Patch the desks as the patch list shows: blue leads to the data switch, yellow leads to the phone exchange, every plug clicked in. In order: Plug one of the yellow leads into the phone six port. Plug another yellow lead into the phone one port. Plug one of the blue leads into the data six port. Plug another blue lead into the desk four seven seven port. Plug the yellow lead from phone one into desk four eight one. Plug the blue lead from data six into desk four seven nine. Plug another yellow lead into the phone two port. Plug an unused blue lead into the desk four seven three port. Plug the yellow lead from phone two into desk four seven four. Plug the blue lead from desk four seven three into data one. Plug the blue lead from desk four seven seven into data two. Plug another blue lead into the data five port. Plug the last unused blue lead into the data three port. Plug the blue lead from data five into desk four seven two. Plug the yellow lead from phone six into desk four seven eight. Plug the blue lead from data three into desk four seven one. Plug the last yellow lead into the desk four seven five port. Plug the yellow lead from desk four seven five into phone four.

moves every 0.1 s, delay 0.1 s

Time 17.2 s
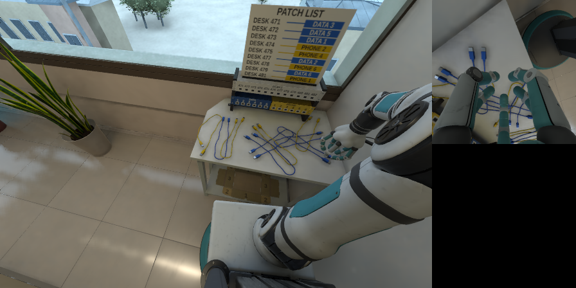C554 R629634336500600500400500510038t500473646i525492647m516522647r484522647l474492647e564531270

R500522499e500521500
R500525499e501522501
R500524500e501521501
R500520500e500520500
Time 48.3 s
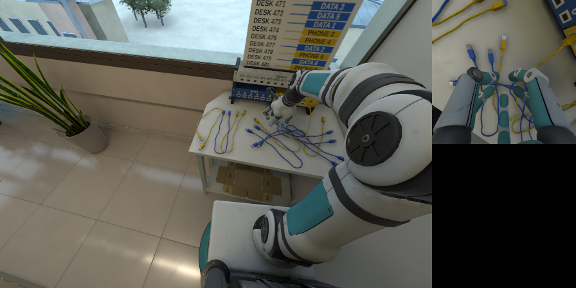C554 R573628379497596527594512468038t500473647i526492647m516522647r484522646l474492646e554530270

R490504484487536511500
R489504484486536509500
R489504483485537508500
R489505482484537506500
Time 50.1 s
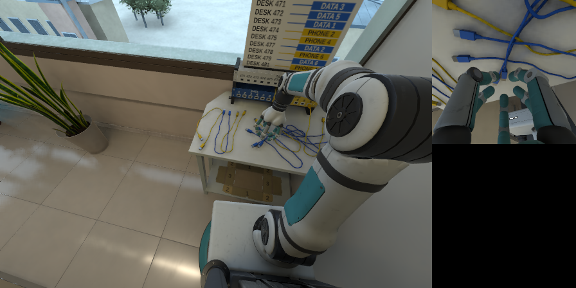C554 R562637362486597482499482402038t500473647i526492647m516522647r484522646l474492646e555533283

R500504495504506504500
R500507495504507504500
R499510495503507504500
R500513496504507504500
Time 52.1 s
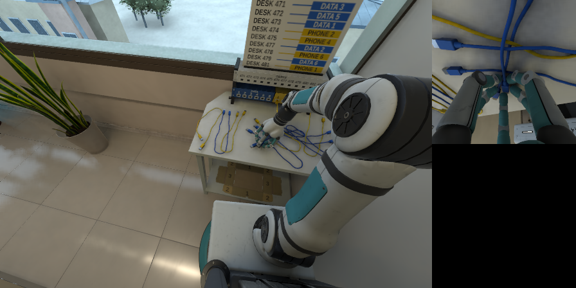C554 R561649360474597495483490402026t500480647i520494646m511516647r485519647l480494647e557532281

Rt500506499m500499500r504495500l505502500
Rt500502498m500500499r505494499l505502500
Rt500502498l505502500
Rr503497498l506502500
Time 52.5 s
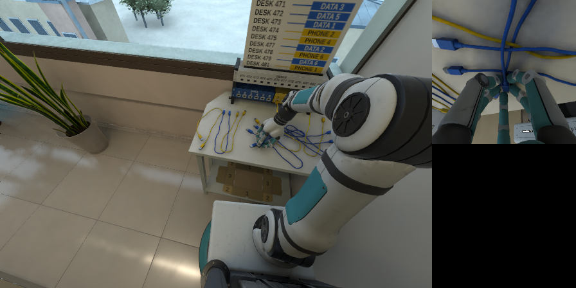C554 R561649360474596495483490402023t500482648i521493646m511515648r486518648l486495647e557533282

Rl506502499
Rl507502500
Rt500503498i499500500m498498499l507502500
Rt500509495i491503496m493491494r508489494l512503492
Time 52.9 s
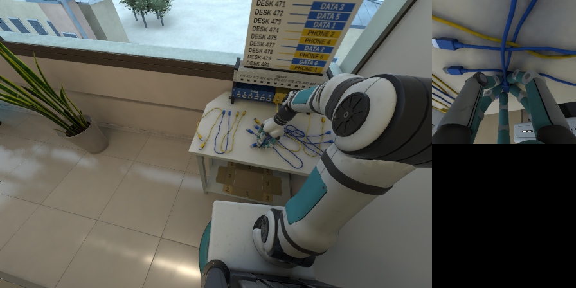C554 R561649360474596495483490402024t500482648i522493646m511515647r486518648l490497648e557533282

Rt500514492i483505491m488484489r513483489l519506485
Rt500516491i478507487m485481485r516479485l523508480
Ri479506488r514482487l522508482
R500502499
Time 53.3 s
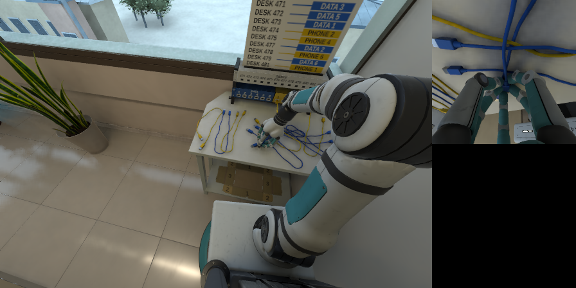C554 R561649360474596494483490402016t500486645i520494645m510513646r489513644l492497647e557533282

R500500499
R500497500
R500493500
R500489499t500510494i483504491m488484489r512487491l518507487
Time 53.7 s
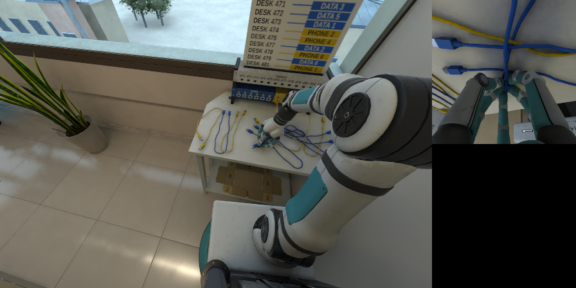C554 R561649360474596494483490402015t500487645i520495645m510513646r488513645l492496647e557532281

R501486499t500508496i486503493m490487491r510490493l516506489
R501484499
R501484499
R501490499
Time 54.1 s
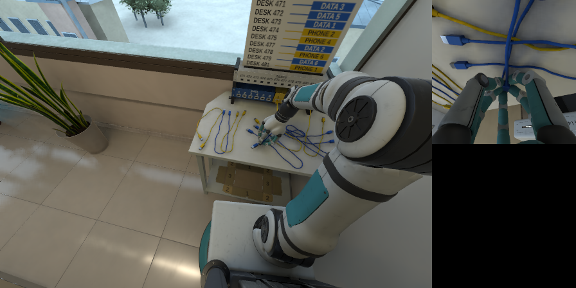C554 R561643360474597495483490402015t500487645i520495645m510514647r488513645l492497647e556531277

hold
hold
R500506499
R500513499
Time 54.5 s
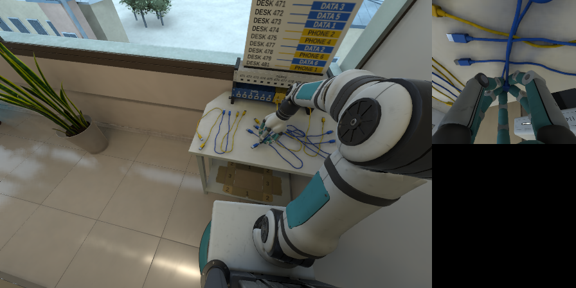C554 R561641360474597495483490402015t500487645i520495645m510514647r488513645l492497647e556531277

R500515499
R501513499
R501509499
R501505499l515506489
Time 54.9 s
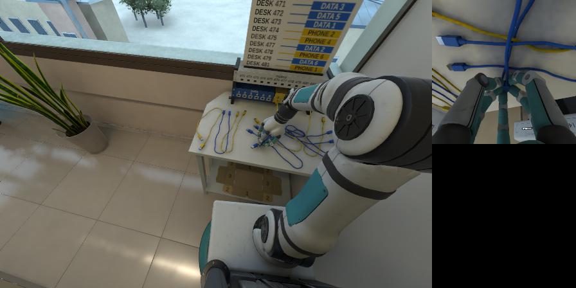C554 R561647360474596495483490402015t500487645i520495645m510514647r488513645l492497647e556532280

R500502499t500503498i490502496m494492494r507494496l508503493
Rt500494500i499499499m501501498r501503500l494499498
Rt500488501i505497501m505507500r496508501l484496500
Rt500487501i506497501m506508500r496510501l483495500
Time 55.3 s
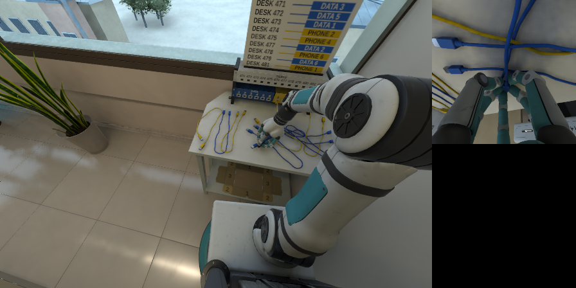C554 R561649360474597495483490402019t500483645i521494645m511514646r488514645l489496645e557532281

Rm505507501r496508501l487496501
Rt500497501i502499501l494498501
Rr499501501
hold
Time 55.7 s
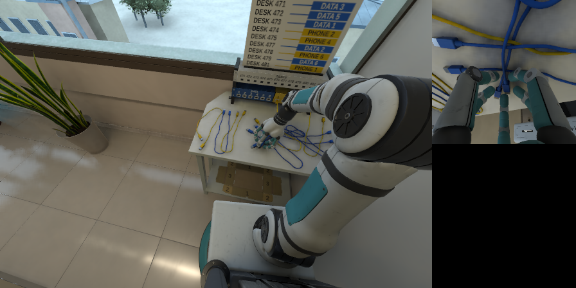C554 R561649360474597495483490402039t500472646i525492646m516522646r484523646l474492646e557532281

Rr500499500
R501498499l501500500
R501493499
R501488499
R500481499
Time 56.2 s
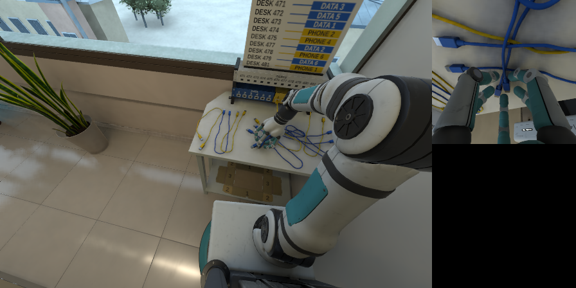C554 R561647360474596495483490402039t500473647i525492647m516522646r484522647l474492647e556532280

R500477500
R500478500
R501483499
R501490499
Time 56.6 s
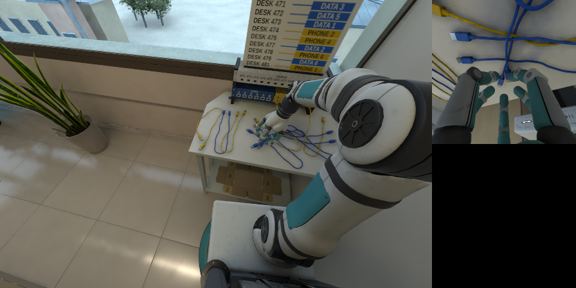C554 R561638360474597495483490402039t500473647i525492647m516522646r484522647l475492647e555531275

R501495499
hold
hold
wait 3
R500508498497497500500
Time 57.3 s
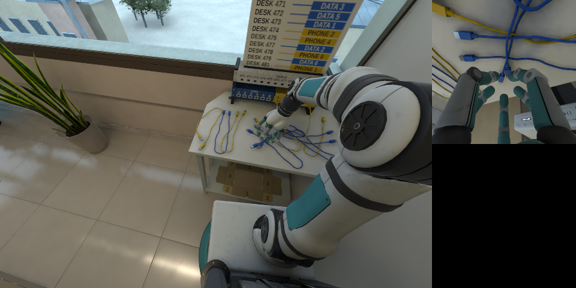C554 R561636360474597495483490402039t500473647i525492647m516522646r484522647l475492647e555531275

R499517498495494499500
R499521498494494499500
R499519498495495499500
R500515498
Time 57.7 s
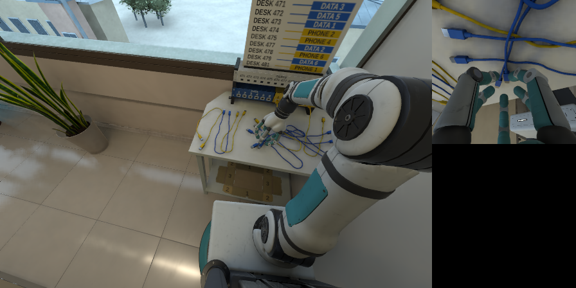C554 R561642359476596487489484402039t500473647i525492647m516522646r484522647l475492647e556532281

R500511499
R501507499
R501505499
R501502500
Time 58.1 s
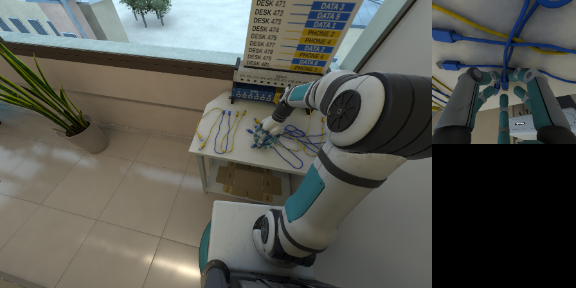C554 R561648359477596485491482402039t500473647i525492647m516522646r484522647l475492647e557534285

R501500501501500499500
R502500501
R502500501502500499500i501499500
R501502500502500499500
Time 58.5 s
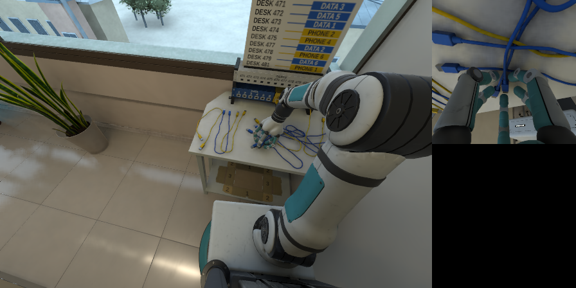C554 R561649360478596485491483402039t500473647i524492646m516522646r484522647l475492647e557534285

R500504499502500498500i502499500
R500504498
Ri503498501
R501503498500500500500t500503500i499499501m498498500r502497500l504501500
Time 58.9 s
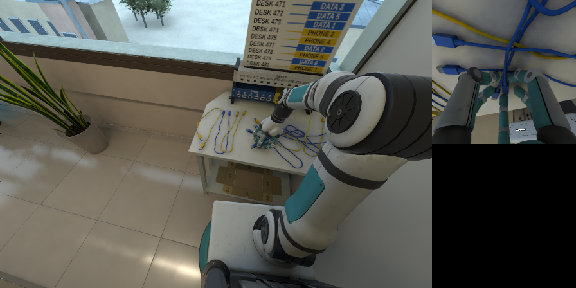C554 R561649360480597488491486401038t500474646i524493645m516522646r484522647l475492647e556533284

Rt500504500i497500501m497496500r503496500l505502500
Rt500504500r501500500l505502500
Rt500504500i497501501m497496500r501500499l505502499
Rt500504500i497501501m497496500l505502500
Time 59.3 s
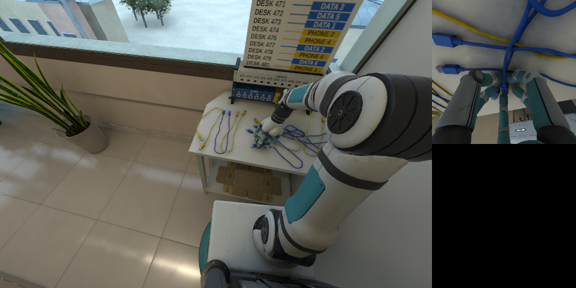C554 R561649360480597488490486401033t500477646i522493646m514519647r484521647l479493647e556533284

Rt500504500i497501501m497496500l505502500
Rt500504500i497501501m497496500r501500500l505501500
Rt500504500i496501501m497496500l506502500
Rt500505500i500499500m497496500l506502499
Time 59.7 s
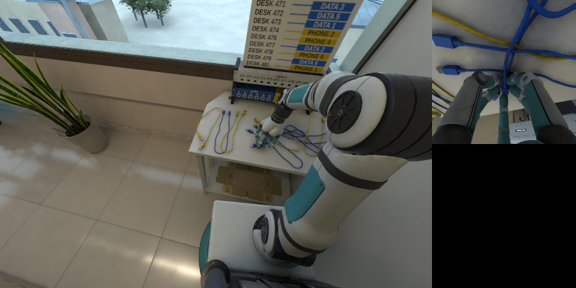C554 R561649360480597489490486401027t500482647i517495646m511515647r483523647l483495647e556533284

R500503498t500505500m499499500r501500500l507502499
Rt500506500m500500499l508502498
Rt500501499l508502498
Rl510502500
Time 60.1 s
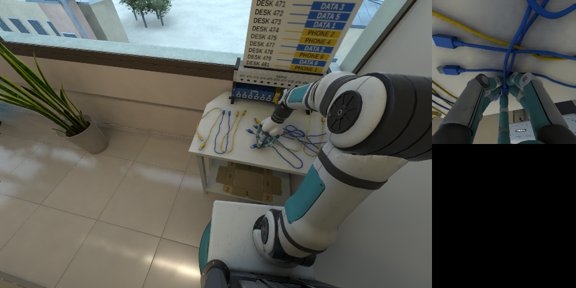C554 R561649360480597489490487401024t500486647i517495646m510514647r483523647l487497649e556533284

Rt500503499i499499500m498498499r501498500
Rt500510496i491502495m493491494r506491496l513503491
Rt500514492i483505490m488484489r511485491l519507483
Rt500516490i478506487m485481485r514481488l524508479
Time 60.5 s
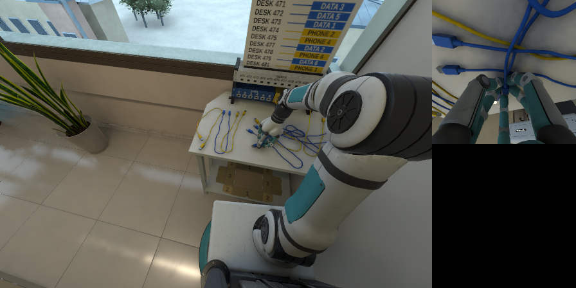C554 R561650360480597488490486401022t500488646i517495646m510513647r484523647l491497650e556533284

Ri480506488
R501502499
R501500499l523507482
R501498499
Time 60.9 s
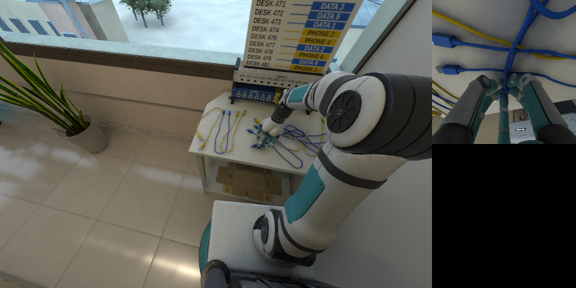C554 R561649360479597488491486401018t500490645i514497644m509512646r485520644l491497648e556533284

R501495499
R500491499t500512493i485503491m489484489r510486492l520506485
R500487499t500509495i488502493m491487491r508489494l517505488
R501485499
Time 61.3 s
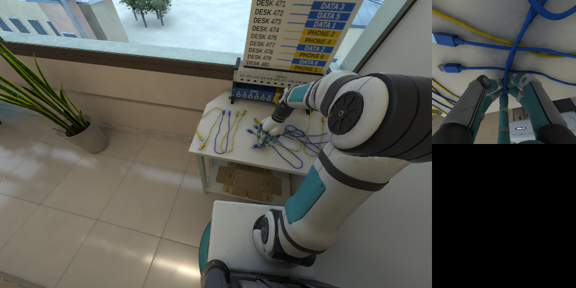C554 R561647360480597488491486401018t500490645i514497644m509513646r485520645l490497648e556533282

R501484499
R500487499
R500493499
hold
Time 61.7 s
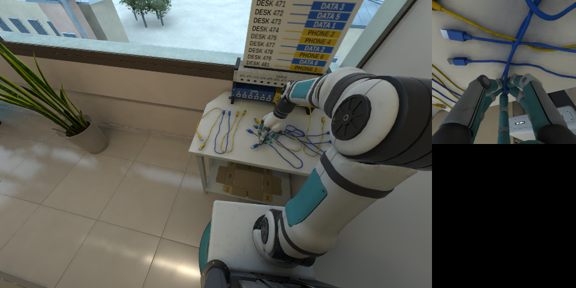C554 R561641360480597488491486401018t500490645i514497644m509513646r485520645l490497648e555532280

hold
hold
R501494501503498500500
R502489504506493499500
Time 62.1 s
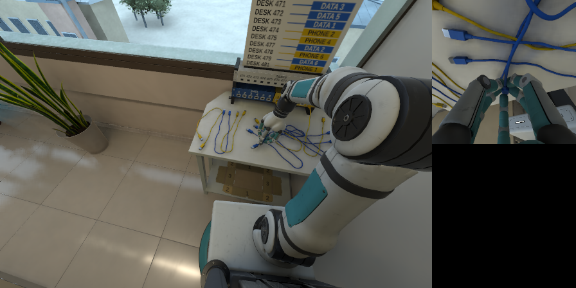C554 R561641360480597488491486401018t500490645i514497644m509513646r485520645l490497648e555532280

R503488508510483497500
R504491511513474496500
R505493513514468494500t500510494i487503492m490486490r509488493l519506487
R505494513514464493500t500512493i485503491m488484489r510486492l521506485
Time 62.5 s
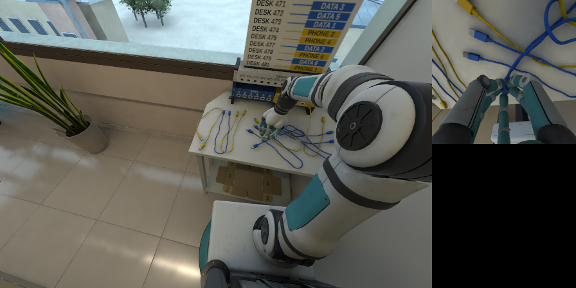C554 R563637366488599501526504403018t500490645i514497644m509513646r485520645l490497648e554531275

R504495512513463492500t500513492i483504489m487482487r512484490l523507483
R504495511513463491500t500514492i482504489m487482486l524507483
R504496511512463490500
R504496510510463489500
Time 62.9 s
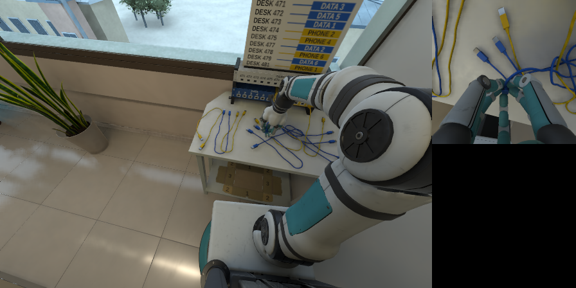C554 R565635371496599513569513428017t500490645i514498644m509513646r485520645l490497648e553530272

R504497510509463488500
R504497510509463487500
R504496510508463486500
R503496510507464485500
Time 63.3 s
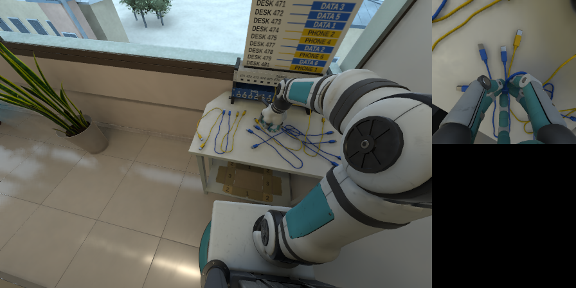C554 R567634376503597526597503477017t500491645i513498644m509513646r485520646l490497648e552530269

R503497510507464485500
R504497510506464484500
R504497509506464482500
R504497510506465481500
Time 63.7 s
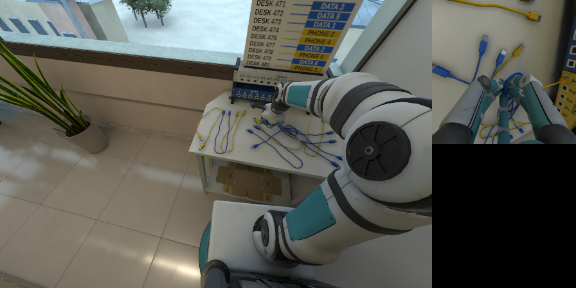C554 R568633381508592538593480529017t500491645i513498644m509513646r485520646l490497648e552529267

R504497510505466481500
R504497510504466480500
R504496511504466479500
R505496511504467478500
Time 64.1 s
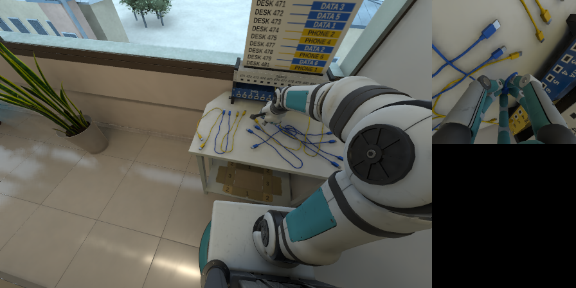C554 R570631387512585551551451570017t500491645i513498644m509513646r485520646l490497648e552529266

R505497512503467477500
R505497512503468476500
R505496513503469476500
R506497515503470476500
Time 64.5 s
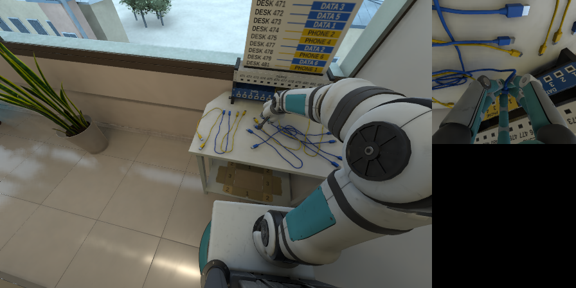C554 R572630392514579560502440580017t500491645i513498644m509513646r485520646l490497648e552529267

R508498523503473477500
R510500530502479481500
R511507536501489489500
R511514536500497497500
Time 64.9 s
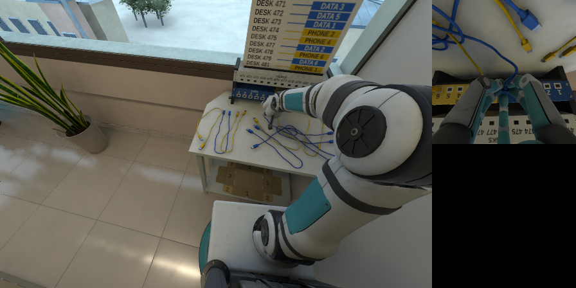C554 R575630403515573567456444571017t500491645i513498644m509513646r485520646l490497648e553530274

R508514527499500500500
R505510516
R502504506t500511493i486503491m489484488r511486491l521506485
R502501502t500509495i489502494m491487491r509489493l518505488
